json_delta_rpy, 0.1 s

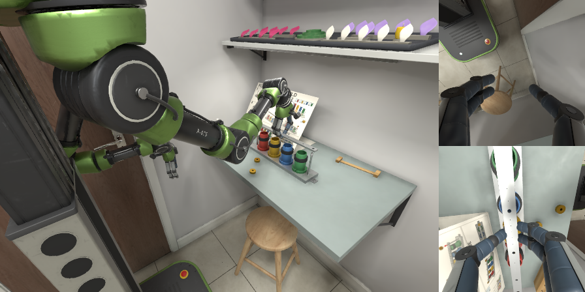R 724 15 1012, -2 2 -100, -100 0 2, 14, tips 0 -16 145, 12 15 146, -12 15 147. L 272 271 859, 10 3 -99, 46 89 7, 56, tips 0 37 145, 12 -36 147, -12 -37 147. Base. Camera 51 -568 1484, 43 74 -52, 84 -54 -8

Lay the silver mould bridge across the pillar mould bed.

{"right": {"position": {"x": -0.1, "y": -0.4, "z": -1.0}, "rotation": {"roll": -0.6, "pitch": 0.5, "yaw": 0.0}, "grip": 0.00}}
